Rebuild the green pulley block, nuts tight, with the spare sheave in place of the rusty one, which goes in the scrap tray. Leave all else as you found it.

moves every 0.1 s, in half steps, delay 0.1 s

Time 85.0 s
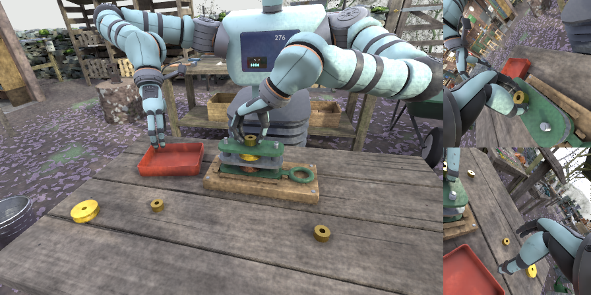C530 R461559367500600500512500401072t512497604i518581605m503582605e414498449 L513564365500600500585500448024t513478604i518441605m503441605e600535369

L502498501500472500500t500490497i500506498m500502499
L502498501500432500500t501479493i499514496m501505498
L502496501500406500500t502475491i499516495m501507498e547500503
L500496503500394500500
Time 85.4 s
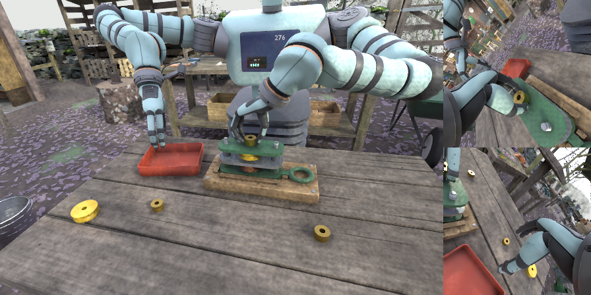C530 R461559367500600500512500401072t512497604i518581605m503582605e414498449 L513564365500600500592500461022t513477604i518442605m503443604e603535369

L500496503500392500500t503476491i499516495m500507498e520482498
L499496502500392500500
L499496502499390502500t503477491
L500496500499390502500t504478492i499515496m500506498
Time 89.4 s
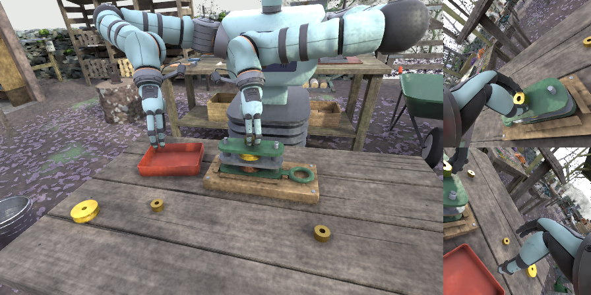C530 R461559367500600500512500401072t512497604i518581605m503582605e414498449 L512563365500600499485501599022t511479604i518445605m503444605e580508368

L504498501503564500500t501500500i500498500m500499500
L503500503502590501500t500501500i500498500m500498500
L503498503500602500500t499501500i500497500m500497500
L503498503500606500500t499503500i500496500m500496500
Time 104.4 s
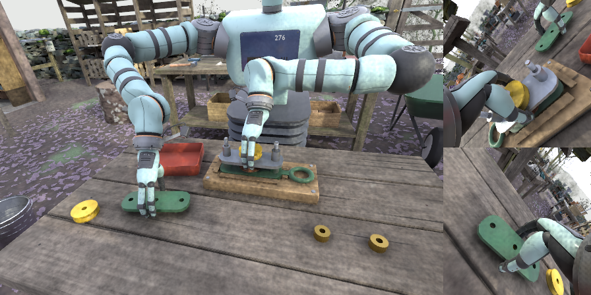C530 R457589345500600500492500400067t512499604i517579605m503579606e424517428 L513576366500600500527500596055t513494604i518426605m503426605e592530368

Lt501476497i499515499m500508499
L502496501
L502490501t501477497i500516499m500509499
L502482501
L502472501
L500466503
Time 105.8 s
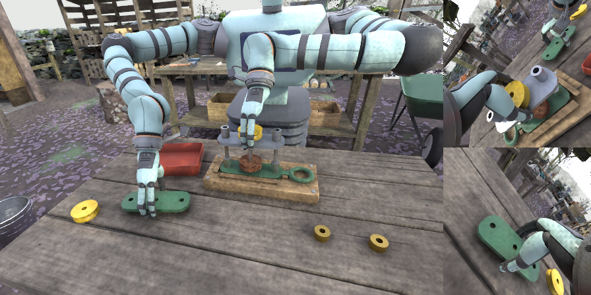C530 R457589345500600500492500400067t512499604i517579605m503579606e424517428 L512562366500600500527500596054t513493605i518427605m503427605e591520367

hold
hold
hold
hold
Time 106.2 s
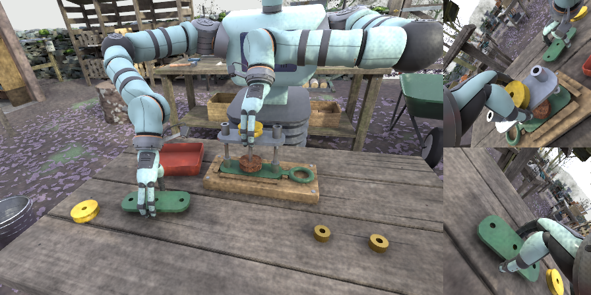C530 R457589345500600500492500400067t512499604i517579605m503579606e424517428 L513561365500600500527500596054t513493605i518427605m503427605e591518367

R503482503t500499500i500501500m500501500 L504486498
R503466503 L511480493
R502452504 L520480483
R505440504 L527482471
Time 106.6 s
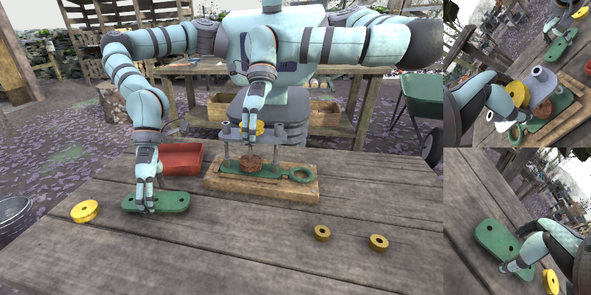C530 R457584345500600500492500400069t512498604i517580605m503580606e423515429 L514559364500600500527500596054t513493605i518427605m503427605e592517367

R509426505 L536486460
R518412507e503450503 L546490452
R535408514500504500500 L550492448
R554416522500506500500 L552492445
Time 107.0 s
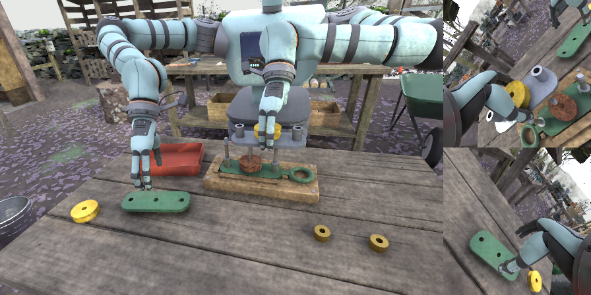C530 R460567346500600499492499400069t512498604i517580605m503580606e422506430 L522558354500600500528500596054t513493605i518427605m503427605e602518367

R575442529500508503500 L553494443500500503500
R591468535500510503500 L551494443
R597486537500510503500 L551494443
R597494537500510503500 L551494443
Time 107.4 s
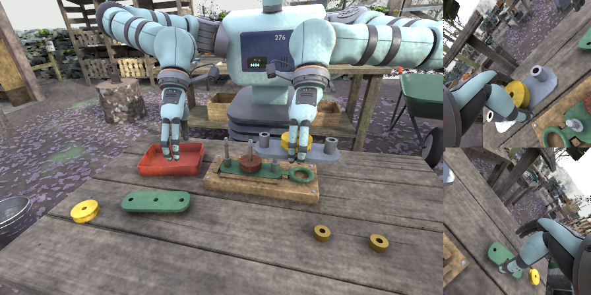C530 R477557352498600499485499401069t512498604i517580605m503580606e427498427 L533558341499600501528500596054t513493605i518427605m503427605e614521369

R598496539499508502500 L551494443
R599498542499508502500 L549496445
R597498540500510503500e575474451 L548504446
R591500538500510503500e583474455 L545514449
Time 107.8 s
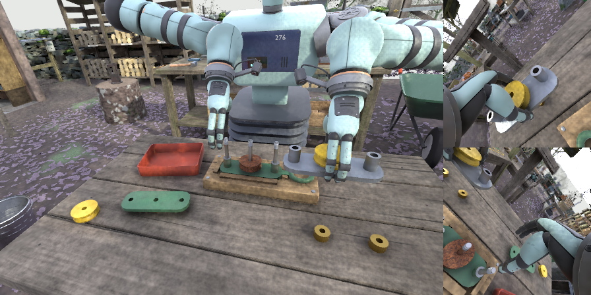C530 R499557360496600499478498402069t512498604i517580605m503580606e438494417 L544559328499600501528499596054t513493605i518427605m503427605e622522372

R572512530499508502500 L539532457
R550522521500506500500 L530546468499500502500
R522534514 L516560482
R505540507 L502566494500500500500t502476497i499515499
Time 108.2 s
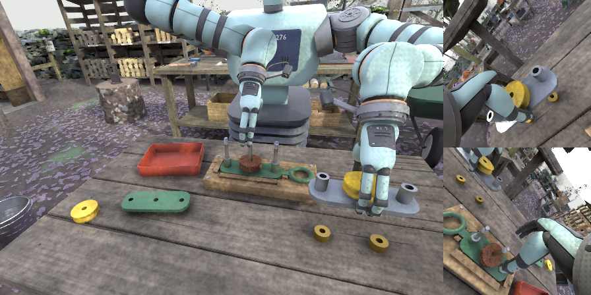C530 R513561365494600499473497404069t512498604i517580605m503580606e454490409 L552568318498600501528500596054t512493605i518427605m503427605e626527374

R497544503 L499564502
R497544503 L499556504
R500544503 L499544504
R499542504t501503500i500498500m500498500 L499532504
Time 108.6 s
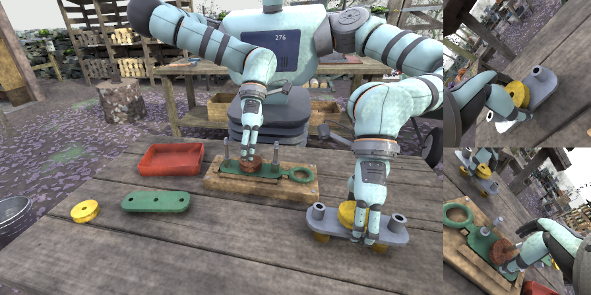C530 R513572365495600499473498404069t512498604i517580605m503580606e456497406 L552583317498600501528499596053t513493605i518427605m503427605e626535375

R499534504m500500499 L499520504
R497524503t501511501i500494501m500497500 L499512504t501482498i500512499m500506499
R497512503t500501500i501500500m501500500 Lt500494500i500504500m500502500
Rt500508500i500495500m500496500 L499498504t500501500i500499500m500499500
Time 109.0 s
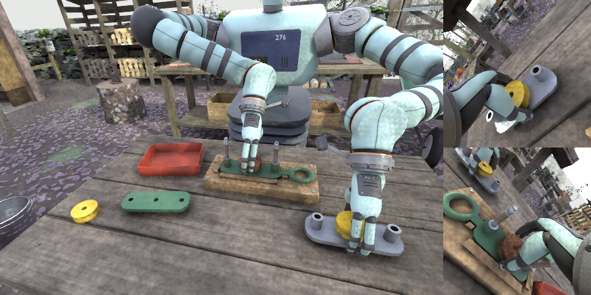C530 R513579365495600499473498404061t513504605i517576606m503579605e456503405 L553588317498600501528500596054t513493605i518427605m503427605e625538376

R499498502t500497500i500501500m500498500 Lt500501500i500499500m500499500
Rt500504500i500498500 L499498502t500501500i500498500m500498500
Rt500496500i500502500 Lt500502500i500498500m500497500
Lt500506500i500494500m500495500
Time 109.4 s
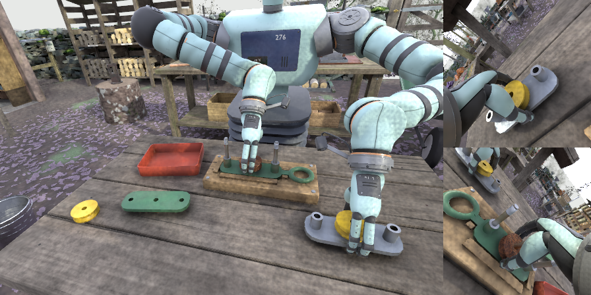C530 R513579365495600499473498404058t513505605i518575606m503576605e456504405 L552589318498600501528500596058t513496605i518425605m503425605e625538376

Li500495500
Lt500504500i500498500m500498500
Lt500501500
hold
R497496503
L497496503
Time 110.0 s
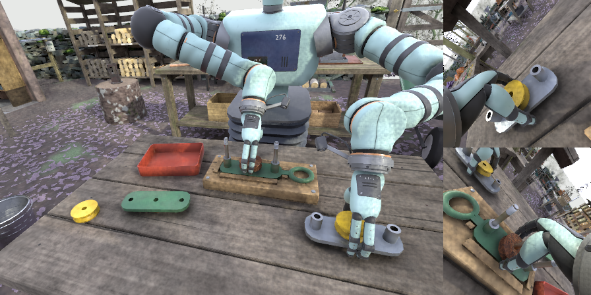C530 R513579365495600499473498404061t513502605i518576606m503576605e456503405 L552589318498600501528500596067t513501605i518421605m503421605e625538376

R497498503
hold
hold
hold
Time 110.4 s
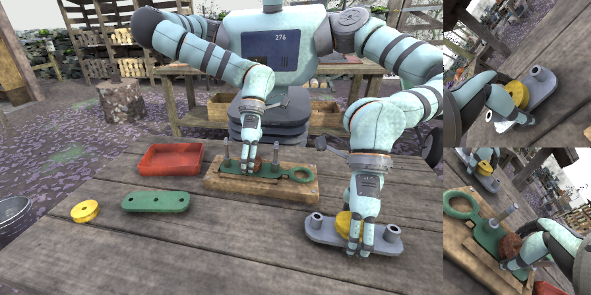C530 R513579365495600499473498404061t513502605i518576606m503576605e456504405 L552589318498600501528500596067t513501605i518421605m503421605e625539376

L500482503t500501500i500499500m500499500
L500468503
L497458503
L497448503
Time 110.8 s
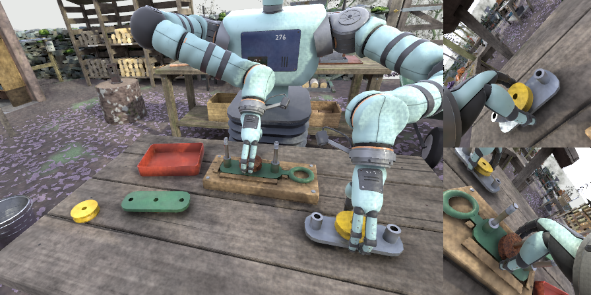C530 R513579365495600499473498404061t513502605i518576606m503576605e456503405 L552585318498600501528500596069t513502605i518420605m503420605e626537376

L500440503
L499434504500502500500
L494422513500510500500
L492414522500518500500
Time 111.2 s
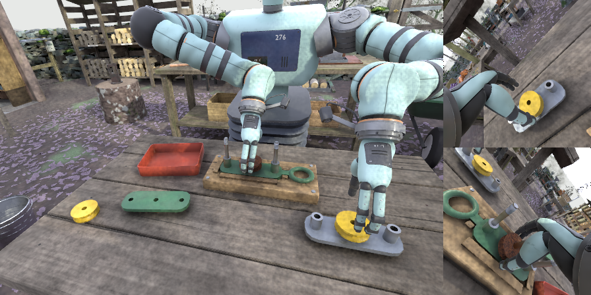C530 R513579365495600499473498404061t513502605i518576606m503576605e456504405 L552571318498600501529500596069t513502605i518420605m503420605e626531375

L490428531500526500500
L487446537500532500500
L488464539501536498500
L488478539501536498500
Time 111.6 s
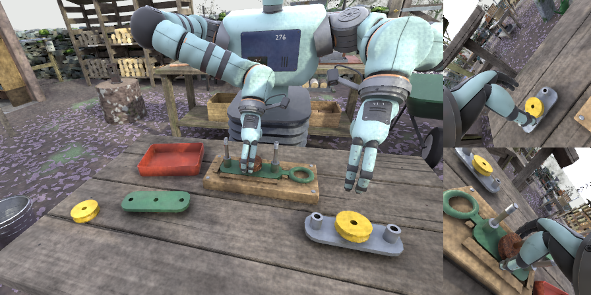C530 R513579366495600499473498404061t513502605i518576606m503576605e456504405 L550557325498600501549500587069t513502605i518420605m503420605e629524375

L485490540500534500500
L485494540500534500500
L486496541500536500500
L486498541500536500500
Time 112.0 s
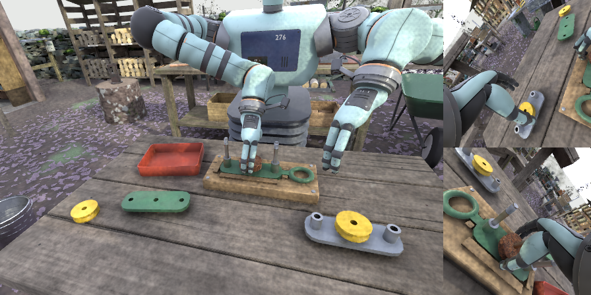C530 R513579365495600499473498404061t513502605i518576606m503576605e456504405 L547556333499600501571500571069t513502605i518420605m503420605e632523376

L486498538500536500500
L485496540500536500500
L486498541500534500500
L486498541500534500500
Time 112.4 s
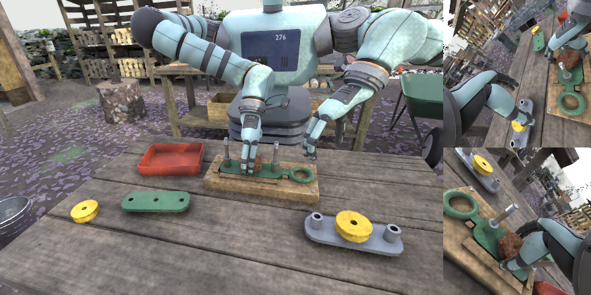C530 R513579365495600499473498404061t513502605i518576606m503576605e456504405 L544556342500600501587500549069t513502605i518420605m503420605e633525377

L486496541500536500500
L486496541500536500500
L486498538500534500500
L486498538500534500500
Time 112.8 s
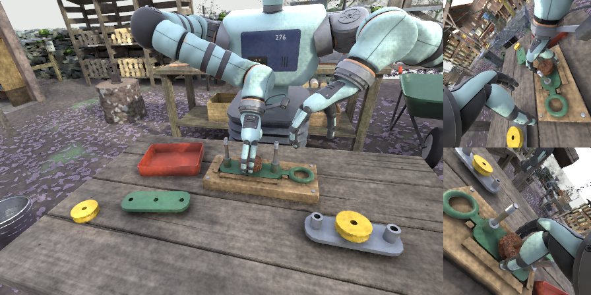C530 R513579365495600499473498404061t513502605i518576606m503576605e456504405 L542556350500600500597500523069t513502605i518420605m503420605e633526377

L486498541500536500500
L486498541500536500500
L488502539500534500500
L487506537500532500500
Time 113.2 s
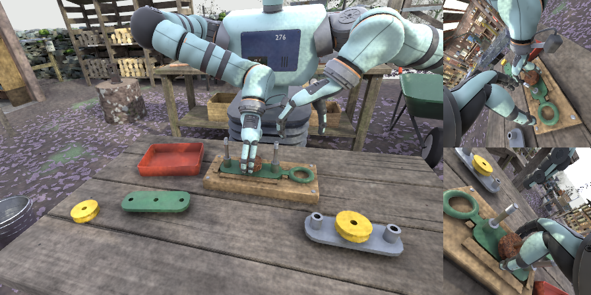C530 R513579365495600499473498404061t513502605i518576606m503576605e456504405 L539556358500600500600500496069t513502605i518420605m503420605e630528376

L491514523500520500500
L495518509
L500512503
hold
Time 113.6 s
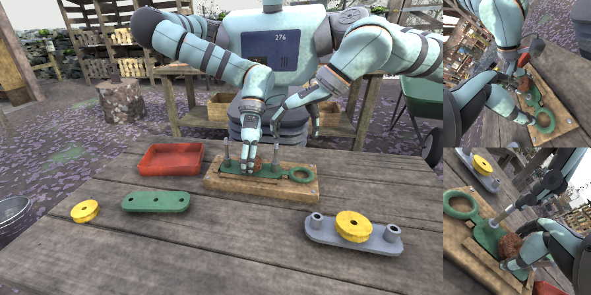C530 R513579365495600499473498404061t513502605i518576606m503576605e456504405 L537560362500600500599501484069t513502605i518420605m503420605e628531376

hold
hold
L499500502
R500498503t500501500i500499500m500497500 L500504500
Rt500506500i500493500m500492500 L500506500
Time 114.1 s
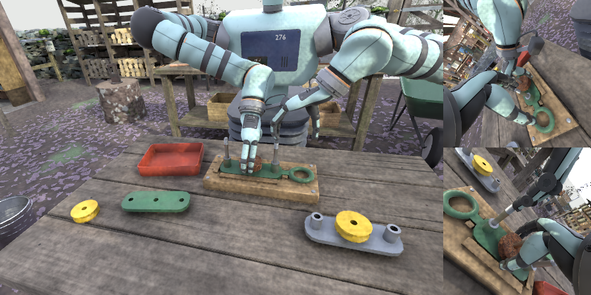C530 R513579365495600499473498404061t513502605i518576606m503576605e456504405 L538561362499600500599501484069t513502605i518420605m503420605e629532376

R500498503499500502500t500510500i500490500m500488500 L499504502
Rt500510500i500490500m500493500 L499504504
Rt500508500i500497500m500495500 L500506503
Rt500502499m500498499 L499506502500500497500
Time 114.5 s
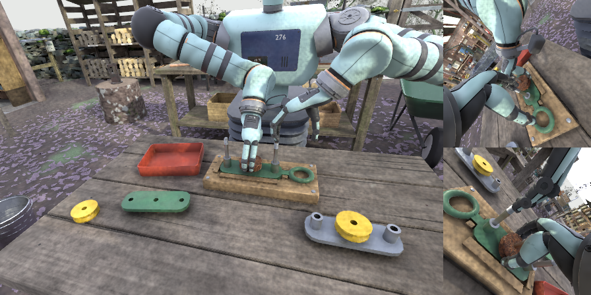C530 R513580366494600498473497404047t513509605i518569606m503568606e456504405 L538562362499600500599501484069t513502605i518420605m503420605e629532376

Rt500510499i500493499m500495499 L499508502m501500501
Rt501518497i500487498m500493498
Rt501520497i499486498m500492498
Rt501522496i499484497m501489498 Lm501499502
Rt501522496
R499488502
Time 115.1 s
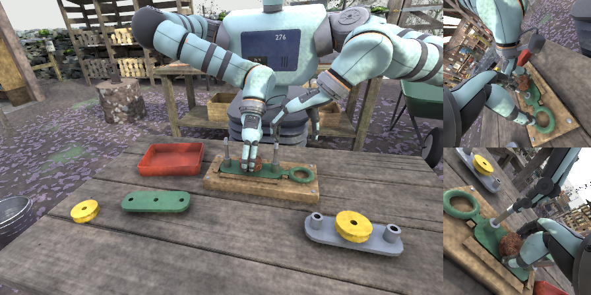C530 R513580366494600499473497404044t513511604i518567605m503567605e456504405 L537562362498600500599502484069t513502605i518420605m504420604e629533376

R497478503
R499470502 Lm500498502
R499464502
R499462504
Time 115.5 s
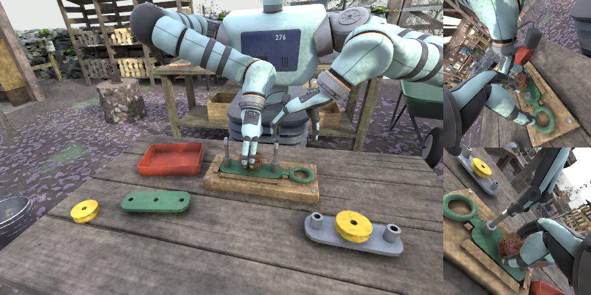C530 R513576365494600499473497404044t513510604i518567605m504567606e456502405 L538562362498600500599502484069t513502605i518420605m504420605e629533376

R500464503 Lm500498502
R499458502
R499458502
R499462502 L500508503
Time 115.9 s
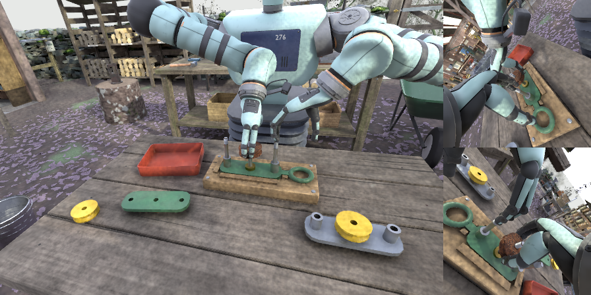C530 R513569366494600498473497404044t513510604i518567605m504567606e455497406 L537562362498600500599502484069t513502605i518420605m504420605e629533376

R499464502
R502464501
R500466503 Lm500498501
R499470502
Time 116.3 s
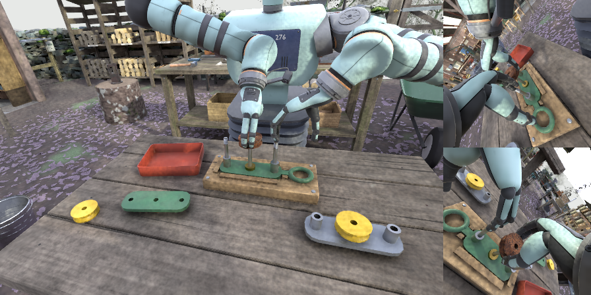C530 R513563366494600498473497404044t513510604i518567605m504567606e455492408 L537561362498600500599502484069t513502605i518420605m504420605e629533376

R500476500
R500486503
R499494502
Lm500499501
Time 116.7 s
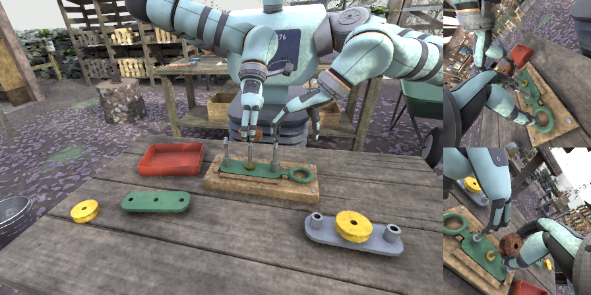C530 R513559366494600498473497404044t513510604i518567605m504567606e455490409 L538562362498600500599502484070t513502605i518420605m503419605e629533376

hold
hold
R490488505500496500500 L499494502t500501500i500498500m500497501
R481480510500490500500 L500482500500498494500e492494494
R463484519500480500500 L503476487500486497500m500499500e498488496
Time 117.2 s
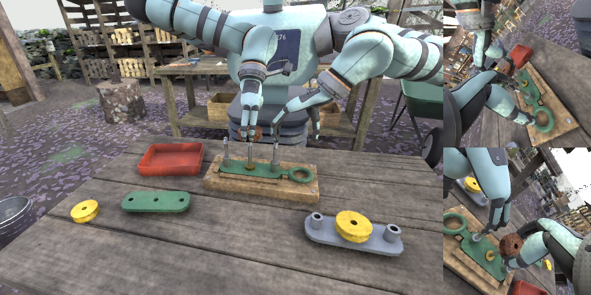C530 R513559366494600498474497404044t513510604i518567605m504567606e453489409 L538561362498600500599502484070t513502605i518420605m503418606e629532376

R447490529500470500500 L508476475498472499500m500501499e510482501
R439490532500464503500 L512482468498466499500
R436494532500464503500 L513490466500464500500
R437496531500464503500 L511494465500464500500
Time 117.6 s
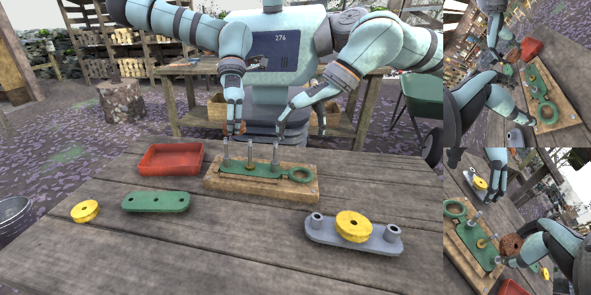C530 R502556371494600497495497400044t513510604i518567605m504567606e438491418 L539557356500600500600500502072t513503605i518418605m503418605e631529376

R439498529500464503500 L511496465500464500500
R439498529502464501500 L513498463500464500500
R437496531502464501500i500486498m500489497 L514498465498466499500
R437496531500464503500 L514496465498466499500
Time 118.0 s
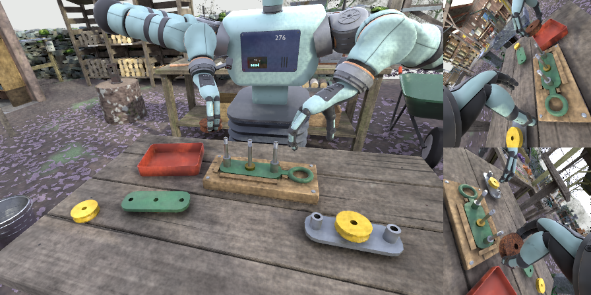C530 R488556377493600495523497403044t513510604i518567605m504567606e421495436 L542557348500600500596500530072t513503605i518418605m503418605e633527377

R437498531500462503500 L513496466500464500500
R439498529500462503500 L513496466500464500500
R439500529500464503500 L514498465498464499500
R439512529499464502500 L513498463498464499500
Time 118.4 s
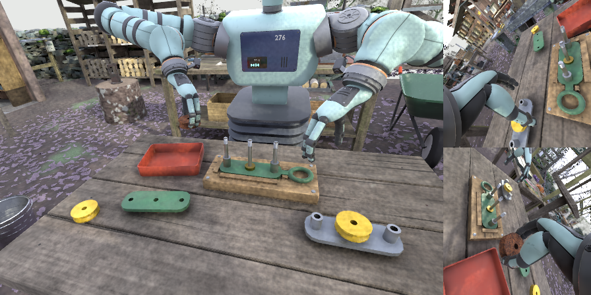C530 R474557383494600493549497413044t513510604i519566605m503567606e413496455 L545557340500600500584500554072t513503605i518418605m503418605e633525377

R440528528499464502500 L513496463499466502500
R449554523497470503500 L514498465499466502500
R465580517497478503500e495522503 L514500465498464499500
R482592509500488503500 L514500465498464499500
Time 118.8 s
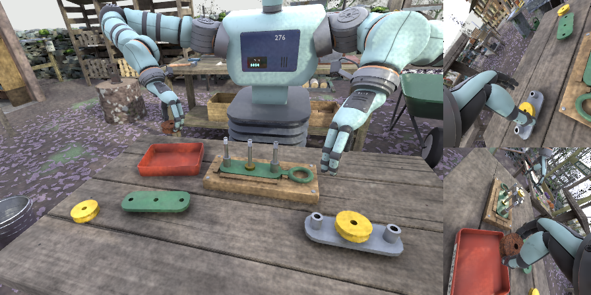C530 R462564389495599490569496428044t513510604i519566605m503567606e410498468 L548557331500600500566500575072t513503605i518418605m503418605e632524376

R495590503 L513504463500464500500
R502576501 L514512465500464500500
R503558503 L514522468497466500500
R503536505 L512544473497472500500
